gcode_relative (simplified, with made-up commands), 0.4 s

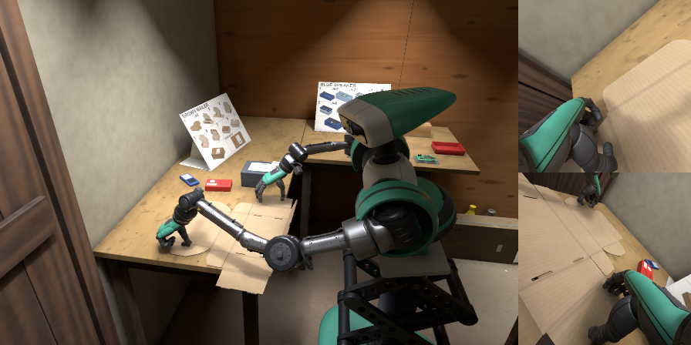R 466 -215 817, 1 -1 -100, 96 29 1, 73, tips 15 3 125, 21 91 125, 4 90 125, -12 91 122, -28 93 108. L 737 120 799, -10 0 -99, -99 -2 10, 26, tips 16 -18 106, 17 -76 108, 6 -44 74, -10 -40 66, -22 -39 60. Base. Camera 262 979 1572, 18 -87 -46, -98 -20 -1

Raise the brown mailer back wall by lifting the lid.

T1 G91 G1 X0.0 Y0.0 Z0.0 A0.0 B0.0 C0.0 S71.2
T1 M100 (thumb) -0.8 2.1 -0.5
T1 M100 (index) 0.0 -2.0 0.0
T1 M100 (middle) -0.6 -2.3 -1.3
T2 G91 G1 X-15.4 Y2.9 Z3.1 A0.0 B0.3 C-1.5 S26.1
T2 M100 (index) -1.1 -0.2 -0.3
